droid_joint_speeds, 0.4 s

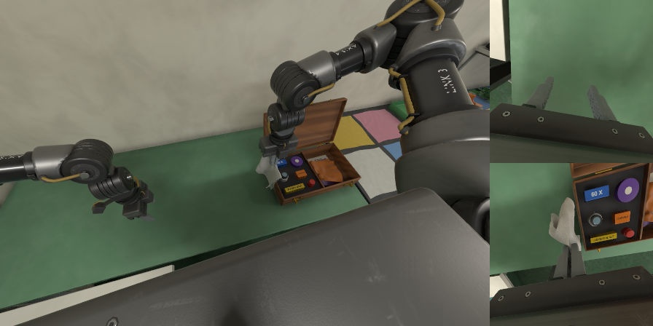R joints 106 32 -115 130 -69 1 5, 412 -219 225, 0 0 -100, -1 -100 0, 3. L joints 89 37 -114 122 -69 -13 82, 408 251 120, 0 0 -100, 100 -1 0, 62. Torso joints 825. Base. Camera 119 -21 709, 54 -17 -83, -29 -96 0

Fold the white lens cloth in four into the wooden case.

[0.09, 0.67, -0.13, -0.02, -0.12, 0.01, -0.69, 0.97, 0.00, 0.00, 0.00, 0.00, 0.00, 0.00, -0.01, 0.44, 0.000, 0.000, 0.000, 0.000]
